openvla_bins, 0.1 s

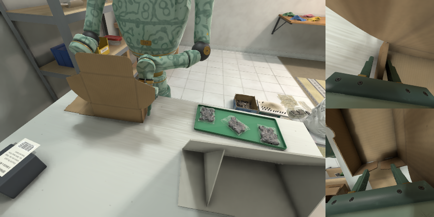R -305 -77 695, -1 74 67, -18 66 -73, 61. L -87 17 685, -9 95 30, -98 -13 13, 36. Base. Camera 1297, 1 -75 -66

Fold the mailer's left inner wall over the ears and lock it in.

128 128 128 128 128 128 143 128 128 129 127 128 128 79 128 128 128
